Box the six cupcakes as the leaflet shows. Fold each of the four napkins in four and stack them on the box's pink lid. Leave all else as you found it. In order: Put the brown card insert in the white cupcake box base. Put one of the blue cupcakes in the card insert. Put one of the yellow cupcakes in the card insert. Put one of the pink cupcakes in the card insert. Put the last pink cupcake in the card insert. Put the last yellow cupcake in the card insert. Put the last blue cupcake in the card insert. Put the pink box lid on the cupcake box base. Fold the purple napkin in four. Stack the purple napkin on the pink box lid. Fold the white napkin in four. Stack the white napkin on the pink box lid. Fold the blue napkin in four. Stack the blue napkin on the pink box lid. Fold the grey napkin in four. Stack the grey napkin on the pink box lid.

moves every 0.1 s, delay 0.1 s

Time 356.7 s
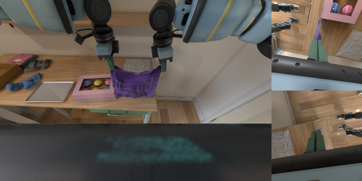C552 R534574334530595501500501400002e588517303 L471572333500600500500500600002e404508296 E500552

R501510479 L499509480
R501509481 L500508481
R501510484499500500500 L500509484
R500507489 L500506489
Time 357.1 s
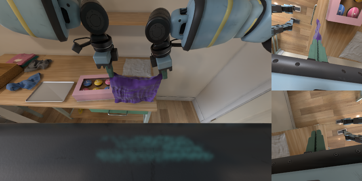C552 R535578326534594501500501400002e589518303 L470576325500600500500500600002e401508295 E500552

R499504493 L500503494
L500501497
hold
hold
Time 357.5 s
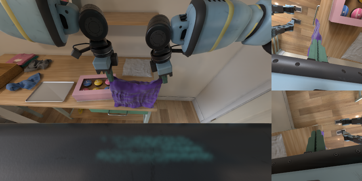C552 R535580323534594501500501400002e590518302 L470578323500600500500500600002e401508294 E500552

hold
hold
hold
hold
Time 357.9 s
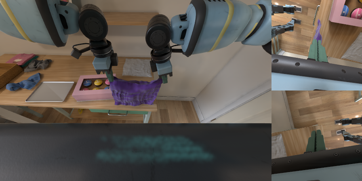C552 R535580323534594500500500400002e590518302 L470578323500600500500500600002e401508294 E500552

hold
hold
hold
hold
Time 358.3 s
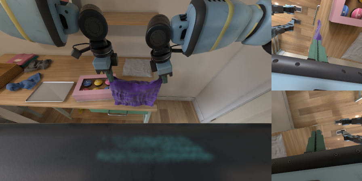C552 R535580323534594500500500400002e590518302 L470578323500600500500500600002e401508294 E500552

hold
hold
hold
hold
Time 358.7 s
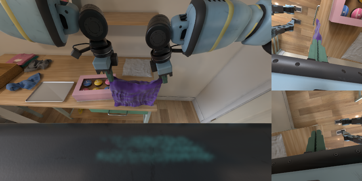C552 R535580323534594500500500400002e590518302 L470578323500600500500500600002e401508294 E500552

hold
hold
hold
hold
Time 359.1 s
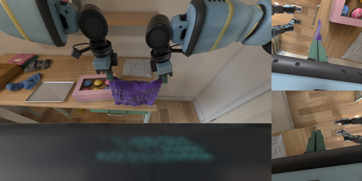C552 R535580323534594500500500400002e590518302 L470578323500600500500500600002e401508294 E500552

hold
hold
hold
hold
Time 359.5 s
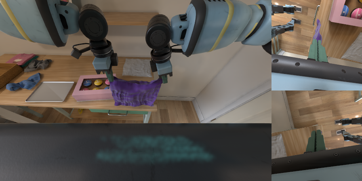C552 R535580323534594500500500400002e590518302 L470578323500600500500500600002e401508294 E500552

hold
hold
R501501501 L500502502
R501503504 L500503504
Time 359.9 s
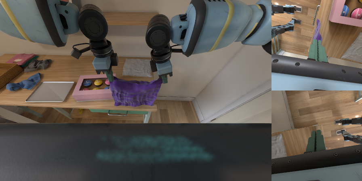C552 R535580323534594500500500400002e590518303 L470578323500600500500500600002e401508295 E500552

R502506508 L499506508
R503508511 L498508511
R503510513 L498511513
R503511515 L498511515501500501500e505504505
